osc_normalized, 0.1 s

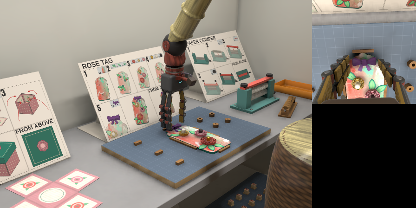R 640 -30 61, 0 0 -100, 5 -100 0, 70. Camera -247 859 582, 70 -63 -34, -67 -74 -1

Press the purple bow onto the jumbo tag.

[-0.013, 0.000, 0.082, 0.009, -0.017, 0.001, -0.36]
